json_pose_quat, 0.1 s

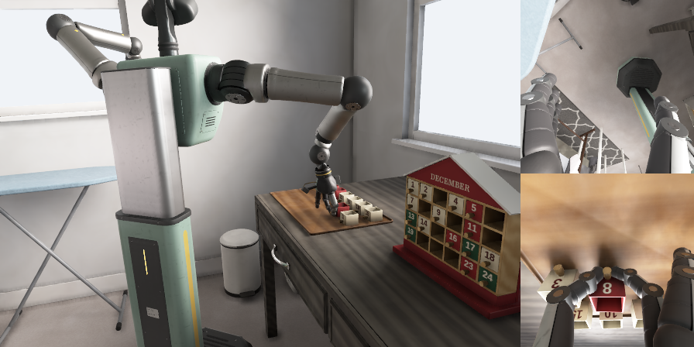R 360 -455 812, 11 -17 -98, 78 62 -2, 7, tips 0 -13 145, 23 90 140, 0 11 146, -23 91 138. L 359 431 1197, 0 0 -100, 0 -100 0, 126, tips 0 76 145, 23 -74 147, 0 -74 147, -23 -74 147. Base. Camera -940 -756 1303, 88 41 -24, 40 -91 -5
{"right": {"position": [0.360, -0.455, 0.812], "rotation": [0.088, 0.432, 0.896, -0.053], "gripper": 0.007, "thumb": [0.000, -0.013, 0.145], "index": [0.023, 0.090, 0.140], "middle": [0.000, 0.011, 0.146], "ring": [-0.023, 0.091, 0.138]}, "left": {"position": [0.359, 0.431, 1.197], "rotation": [0.001, 1.000, 0.000, -0.001], "gripper": 0.126, "thumb": [0.000, 0.076, 0.145], "index": [0.023, -0.074, 0.147], "middle": [0.000, -0.074, 0.147], "ring": [-0.023, -0.074, 0.147]}, "base": [0.000, 0.000, 0.000]}

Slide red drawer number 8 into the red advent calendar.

{"right": {"position": [0.360, -0.455, 0.818], "gripper": 0.000, "thumb": [0.000, -0.003, 0.140], "index": [0.023, 0.086, 0.141], "middle": [0.000, -0.003, 0.139], "ring": [-0.023, 0.084, 0.142]}, "left": {"position": [0.360, 0.430, 1.197]}}
